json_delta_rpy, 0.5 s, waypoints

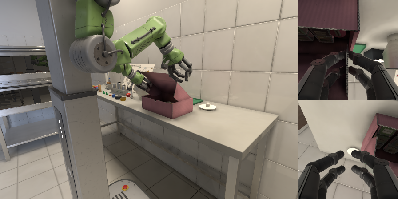R 333 -209 225, 57 -14 -81, -13 96 -26, 14, tips 18 -15 146, 18 14 147, -18 14 147, -18 -15 146. L 361 98 132, 78 0 -63, -2 100 -3, 0, tips 18 5 147, 18 -9 146, -18 -8 146, -18 6 146. Base. Camera -258 -660 315, 61 75 -26, 77 -64 -4

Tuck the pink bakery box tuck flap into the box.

{"right": {"position": {"x": 27.3, "y": 74.3, "z": 25.3}, "rotation": {"roll": -6.2, "pitch": 20.2, "yaw": 43.3}, "thumb": {"thumb_x": 0.0, "thumb_y": -0.6, "thumb_z": 0.0}, "index": {"index_x": 0.0, "index_y": -0.1, "index_z": -0.4}, "middle": {"middle_x": 0.0, "middle_y": 0.7, "middle_z": 0.0}, "ring": {"ring_x": 0.0, "ring_y": -0.1, "ring_z": 0.0}}, "left": {"position": {"x": 0.8, "y": -0.3, "z": -0.1}, "rotation": {"roll": 0.0, "pitch": -0.2, "yaw": 0.0}, "thumb": {"thumb_x": -0.1, "thumb_y": -14.9, "thumb_z": -7.6}, "index": {"index_x": 0.0, "index_y": 19.6, "index_z": -10.5}, "middle": {"middle_x": 0.0, "middle_y": 17.6, "middle_z": -9.1}, "ring": {"ring_x": 0.0, "ring_y": -16.7, "ring_z": -8.9}}, "base": {"forward": -0.1, "left": -0.1, "turn_left": 0.0}}
